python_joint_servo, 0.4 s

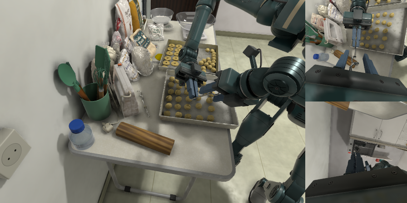R joints 56 103 -100 119 -145 -41 3, 367 -324 895, 70 71 -10, -68 60 -43, 4. L joints 85 -8 -82 78 -86 58 -65, 380 -263 952, -9 -65 -75, -56 66 -50, 44. Torso joints 317. Camera 771 -107 1323, -48 -49 -73, -73 69 1
right.servo_j([0.980, 1.796, -1.741, 2.076, -2.527, -0.711, 0.046])
right.gripper.move(0.004)
left.servo_j([1.491, -0.138, -1.426, 1.358, -1.503, 1.008, -1.142])
left.gripper.move(0.044)
torso.move(0.317)

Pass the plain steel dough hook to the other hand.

right.gripper.move(0.000)
left.servo_j([1.490, -0.134, -1.426, 1.365, -1.508, 1.001, -1.141])
left.gripper.move(0.002)
